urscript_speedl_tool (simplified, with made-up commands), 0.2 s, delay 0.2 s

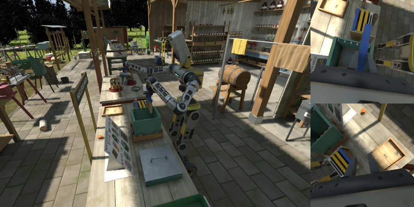R -330 543 1500, -12 87 -47, -96 1 26, 32. L -63 538 1180, -14 83 54, 97 0 26, 21. Base. Camera 901, -1 46 89, 100 1 0

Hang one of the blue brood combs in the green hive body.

right: speedl(in_tool([0.000, 0.000, 0.000, 0.00, 0.00, 0.00]), a=5)
right: rq_move(181)
left: speedl(in_tool([-0.107, -0.004, 0.147, 0.00, 0.00, 0.00]), a=5)
left: rq_move(255)
set_base([0.000, 0.000, 0.00])
